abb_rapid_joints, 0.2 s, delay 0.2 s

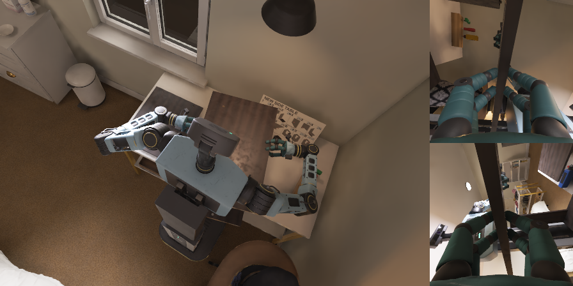R joints 35 47 -47 73 146 -99 86, 400 -166 1189, -43 90 1, -12 -5 -99, 7, tips 19 -13 131, 19 11 130, -19 15 131, -19 -8 129. L joints -43 50 10 122 142 -62 81, 299 159 1187, 18 -98 2, 12 4 99, 7, tips 18 13 131, 19 -10 129, -19 -14 131, -19 9 130. Torso joints 933. Base. Camera -253 -136 2448, 38 14 -91, 52 -85 8
T_ROB_R: MoveAbsJ [34.8,47.1,-46.8,73.5,146.1,-99.4,85.7], vmax, fine, tool0;
T_ROB_R: g_MoveTo 7.5;
T_ROB_R: Set_thumb [18.6,-13.0,130.7];
T_ROB_R: Set_index [18.6,10.6,129.6];
T_ROB_R: Set_middle [-18.6,15.3,131.4];
T_ROB_R: Set_ring [-18.6,-8.4,129.3];
T_ROB_L: MoveAbsJ [-43.0,50.0,10.1,121.9,142.5,-62.0,80.6], vmax, fine, tool0;
T_ROB_L: g_MoveTo 7.0;
T_ROB_L: Set_thumb [18.4,13.3,130.6];
T_ROB_L: Set_index [18.6,-10.0,129.1];
T_ROB_L: Set_middle [-18.6,-14.2,130.8];
T_ROB_L: Set_ring [-18.6,9.0,130.0];
Set_torso [932.6];
Set_base [0.0,0.0,0.0];

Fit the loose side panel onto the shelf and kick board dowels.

T_ROB_R: MoveAbsJ [34.6,46.7,-47.1,72.7,145.9,-99.5,85.9], vmax, fine, tool0;
T_ROB_R: g_MoveTo 0.0;
T_ROB_R: Set_thumb [18.3,22.9,106.7];
T_ROB_R: Set_index [18.6,-35.4,81.6];
T_ROB_R: Set_middle [-18.6,-36.6,73.5];
T_ROB_R: Set_ring [-18.6,34.7,89.3];
T_ROB_L: MoveAbsJ [-42.5,50.0,9.3,121.1,142.5,-62.3,80.6], vmax, fine, tool0;
T_ROB_L: g_MoveTo 0.0;
T_ROB_L: Set_thumb [18.8,-22.7,106.6];
T_ROB_L: Set_index [17.6,35.1,85.1];
T_ROB_L: Set_middle [-18.6,35.7,71.8];
T_ROB_L: Set_ring [-19.6,-35.1,89.0];
Set_base [0.0,-0.1,0.0];
